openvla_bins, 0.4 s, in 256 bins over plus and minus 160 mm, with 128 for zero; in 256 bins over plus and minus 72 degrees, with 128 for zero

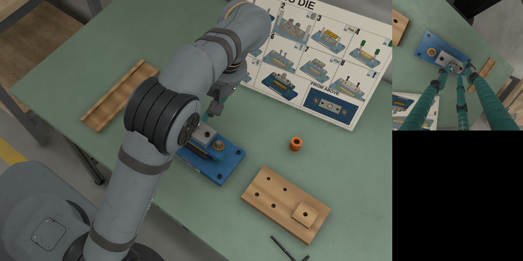R -2 -45 908, -29 46 84, -75 44 -50, 41. Camera 970, -4 -48 -88

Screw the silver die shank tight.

126 126 134 131 143 97 81
